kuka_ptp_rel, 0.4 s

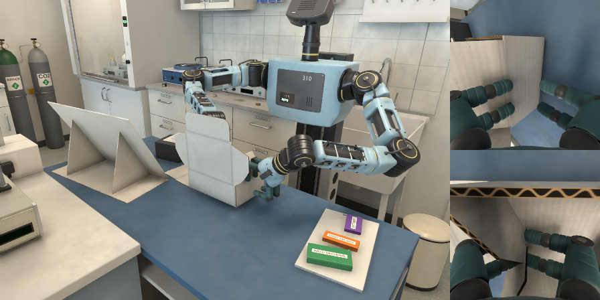R joints 86 35 -102 99 78 -74 -24, 486 -116 887, 11 -1 -99, -1 100 -1, 0, tips 19 -9 109, 19 6 108, -19 5 106, -19 -11 109. L joints 42 40 -45 97 90 -74 -53, 482 73 941, -1 -70 -72, 1 72 -70, 31, tips 19 25 110, 19 -22 108, -19 -22 108, -19 25 110. Torso joints 719. Base. Camera 1176 582 1407, -69 -62 -38, -67 74 1

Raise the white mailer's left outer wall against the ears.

R: PTP_REL {A1 -0.04, A2 -0.42, A3 0.03, A4 -0.20, A5 -0.02, A6 -0.05, A7 0.23}
L: PTP_REL {A1 -0.60, A2 -0.15, A3 0.63, A4 -0.24, A5 0.97, A6 0.69, A7 -0.86}
L: GRIP(40.7)
L: SET_index({index_x 0.0, index_y -1.9, index_z 0.3})
L: SET_middle({middle_x 0.0, middle_y -2.7, middle_z 0.3})
